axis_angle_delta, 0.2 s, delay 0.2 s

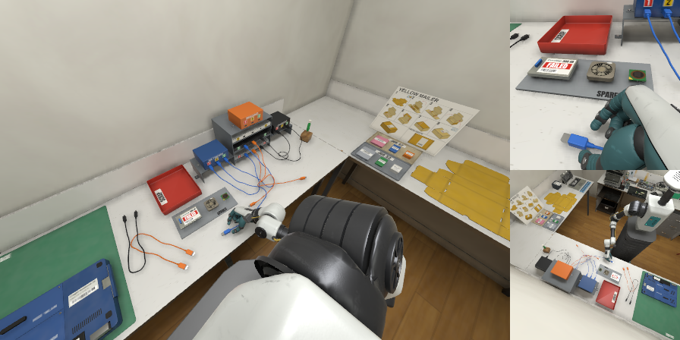R 317 -236 35, 20 60 -78, 95 -31 0, 16, tips 15 25 124, 15 69 125, 6 43 74, -10 40 66, -22 39 59. Base. Head -50 48. Camera 40 -65 748, 43 -51 -75, -77 -64 0

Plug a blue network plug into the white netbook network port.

position: 0.6 1.5 -2.0; rotation: -0.88 0.09 -0.47 0.1; gripper: 1.6; thumb: 0.0 0.0 0.0; index: 0.0 0.0 0.0; middle: 0.0 0.0 0.0; ring: 0.0 0.0 0.0; little: 0.0 0.0 0.0
base: 0.0 0.0 0.0
head: 0.2 0.0
